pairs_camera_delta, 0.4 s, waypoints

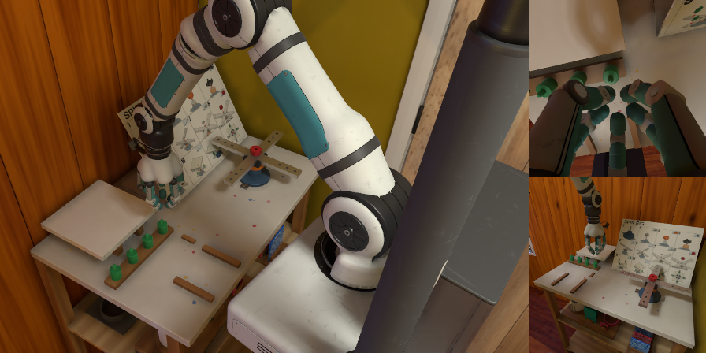R -254 57 1193, -6 76 65, 99 11 -3, 19, tips 0 -18 147, 17 -6 147, 10 14 147, -10 14 146, -17 -5 146. Base. Camera 952, 7 -76 -65

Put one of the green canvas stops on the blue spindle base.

position x=-9 y=+16 z=+3 rotation rx=-0.2 ry=-0.2 rz=+0.2 grip=+1 thumb thumb_x=+0 thumb_y=+0 thumb_z=+0 index index_x=+0 index_y=+0 index_z=+0 middle middle_x=+0 middle_y=+1 middle_z=-1 ring ring_x=-1 ring_y=+0 ring_z=+0 little little_x=+0 little_y=+0 little_z=+0 | base forward=+0 left=+0 turn_left=+0.0
